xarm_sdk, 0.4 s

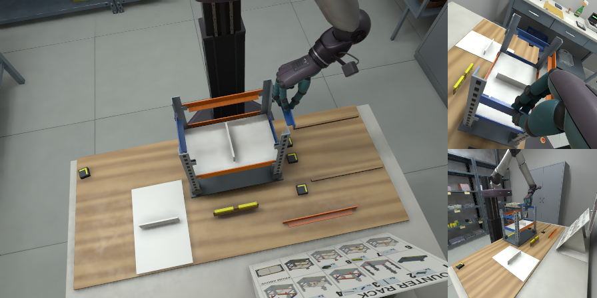R 458 86 282, 20 -10 -98, -10 -99 8, 0, tips 15 39 125, 24 52 126, 6 53 125, -10 43 56, -22 41 51. Base. Camera 930 -140 992, -47 4 -88, 19 98 -5
arm.set_servo_cartesian([457.7, 85.5, 281.5, 175.4, -11.9, -4.5])
arm.set_gripper_position(0)
arm.move_thumb(15.0, 39.0, 124.6)
arm.move_index(23.8, 52.3, 125.9)
arm.move_middle(6.0, 53.4, 125.5)
arm.move_ring(-10.2, 43.0, 56.2)
arm.move_little(-22.1, 41.5, 51.1)
base.move(0.0, 0.0, 0.0)

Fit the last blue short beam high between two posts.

arm.set_servo_cartesian([456.4, 73.0, 271.8, 175.3, -11.6, -5.4])
arm.move_thumb(16.0, 46.1, 122.6)
arm.move_index(22.8, 48.3, 123.9)
arm.move_middle(6.0, 50.4, 123.5)
arm.move_ring(-10.2, 42.0, 57.2)
arm.move_little(-21.1, 41.5, 52.1)
